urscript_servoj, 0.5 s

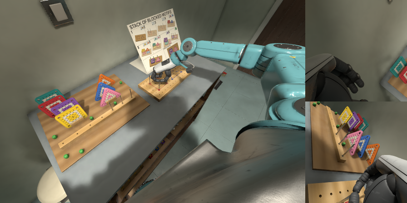R joints 72 69 -74 91 112 -47 -50, 526 -330 86, 6 8 -99, 55 83 11, 0, tips 18 37 106, 19 53 107, 7 43 67. L joints 88 40 -29 98 55 -115 30, 548 301 382, 0 0 -100, -100 0 0, 23, tips 15 -28 124, 24 -65 125, 6 -65 125. Torso joints 258. Base. Head -33 52. Camera 151 -41 525, 51 -34 -79, -55 -83 0
servoj([1.2600, 1.2056, -1.2947, 1.5800, 1.9592, -0.8250, -0.8786]) # right
rq_move(255) # right
set_thumb([0.018, 0.037, 0.106]) # right
set_index([0.019, 0.053, 0.107]) # right
set_middle([0.007, 0.043, 0.067]) # right
servoj([1.5371, 0.7068, -0.5002, 1.7190, 0.9675, -2.0117, 0.5294]) # left
rq_move(195) # left
set_thumb([0.015, -0.028, 0.124]) # left
set_index([0.024, -0.065, 0.125]) # left
set_middle([0.006, -0.065, 0.125]) # left
set_torso([0.258])
set_base([0.000, 0.000, 0.0000])
set_head([-0.5832, 0.9129])

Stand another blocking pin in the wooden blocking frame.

servoj([1.2335, 1.1947, -1.2956, 1.5635, 1.9636, -0.8044, -0.9034]) # right
set_thumb([0.018, 0.038, 0.105]) # right
rq_move(194) # left
set_thumb([0.015, -0.027, 0.124]) # left
